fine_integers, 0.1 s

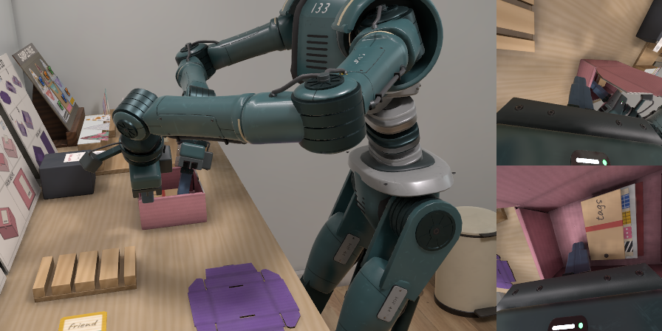R 414 45 21, 27 29 -92, 4 -96 -28, 0. L 474 175 93, 2 -57 -82, 3 -82 57, 0. Base. Camera 441 1186 451, -14 -94 -30, -99 16 -5
41366,4503,2105,-28221,-41,-3977,0,47402,17470,9291,25292,468,129,0,0,0,0

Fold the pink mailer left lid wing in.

41448,4615,1404,-28209,23,-4001,46,51293,15582,8691,25296,465,157,41,-7,-15,-1
